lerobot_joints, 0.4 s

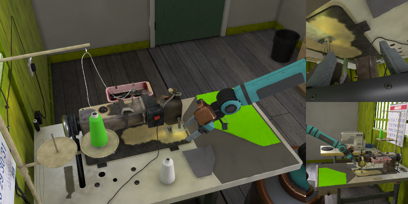R joints -39 -7 125 0 20 0, 554 394 87, 52 42 -74, -62 78 0, 75. Camera 111 1227 1077, 45 -60 -66, -80 -60 -1
{"j1.pos": -38.7, "j2.pos": -6.7, "j3.pos": 125.1, "j4.pos": -0.3, "j5.pos": 19.5, "j6.pos": 0.3, "grip.pos": 68}

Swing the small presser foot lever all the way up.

{"j1.pos": -39.5, "j2.pos": -4.1, "j3.pos": 123.2, "j4.pos": 0.0, "j5.pos": 19.0, "j6.pos": -0.1, "grip.pos": 68}
